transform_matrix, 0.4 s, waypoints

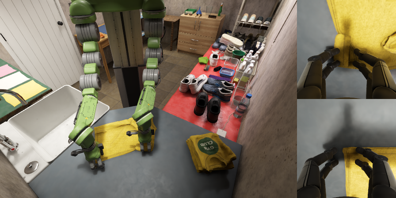R 652 -171 876, 0 0 -100, -98 -22 0, 45, tips 19 -30 147, 18 31 146, -18 31 147, -18 -30 147. L 592 84 885, -3 0 -100, -100 4 3, 34, tips 18 25 146, 18 -25 146, -18 -25 146, -18 25 147. Base. Camera 998 98 1621, -72 3 -69, 8 100 -5
right matrix: 0.216 -0.976 -0.001 0.652 -0.976 -0.216 -0.003 -0.171 0.003 0.002 -1.000 0.876; gripper: 0.045; thumb: 0.019 -0.030 0.147; index: 0.018 0.031 0.146; middle: -0.018 0.031 0.147; ring: -0.018 -0.030 0.147
left matrix: -0.044 -0.999 -0.028 0.592 -0.999 0.044 -0.001 0.084 0.002 0.027 -1.000 0.885; gripper: 0.034; thumb: 0.018 0.025 0.146; index: 0.018 -0.025 0.146; middle: -0.018 -0.025 0.146; ring: -0.018 0.025 0.147
base: 0.000 0.000 0.000

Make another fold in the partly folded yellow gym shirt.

right matrix: 0.217 -0.976 -0.001 0.651 -0.976 -0.217 -0.001 -0.171 0.001 0.001 -1.000 0.869; gripper: 0.029; thumb: 0.019 -0.022 0.145; index: 0.018 0.020 0.144; middle: -0.018 0.019 0.144; ring: -0.018 -0.018 0.144
left matrix: -0.044 -0.999 -0.032 0.596 -0.999 0.044 -0.002 0.084 0.003 0.032 -0.999 0.883; gripper: 0.029; thumb: 0.018 0.023 0.146; index: 0.018 -0.023 0.146; middle: -0.018 -0.022 0.146; ring: -0.018 0.022 0.147
